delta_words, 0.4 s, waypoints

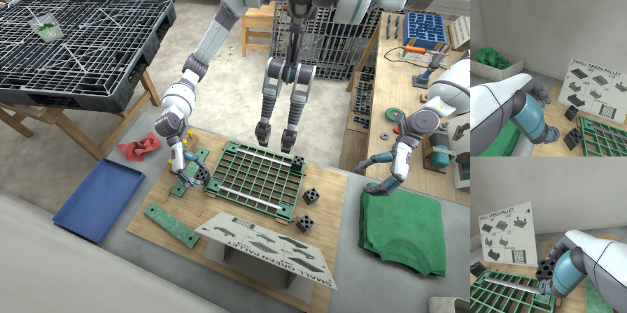R -179 815 415, 69 67 -25, -34 0 -94, 41, tips 21 26 153, 30 87 154, 6 88 154. L 436 734 348, -70 71 -7, -10 0 99, 61, tips 22 -17 153, 30 -98 155, 6 -99 154. Base. Camera 1726, -4 85 53, 100 5 0

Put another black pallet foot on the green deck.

R right 43 down 22 near 3 cw 1 close 15t501517496i500488497m500494498 L right 0 close 1t500500500i500501500m500500500 B500500500
